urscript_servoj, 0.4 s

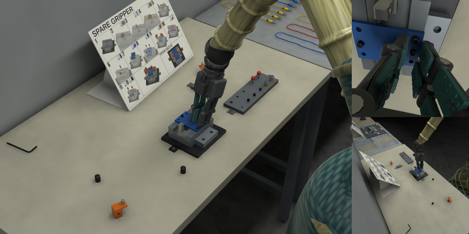R joints 141 6 -13 108 33 -40 54, 704 -312 85, 3 29 -96, -100 9 -1, 17. Torso joints 613. Base. Camera -110 747 1164, 51 -59 -63, -75 -66 0
servoj([2.4642, 0.1083, -0.2298, 1.8896, 0.5735, -0.6932, 0.9447])
rq_move(216)
set_torso([0.613])
set_base([0.000, 0.000, 0.0000])

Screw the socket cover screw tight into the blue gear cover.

servoj([2.4250, 0.1598, -0.1396, 1.7848, 0.1704, -0.8834, 0.4413])
set_base([0.000, 0.000, -0.0003])
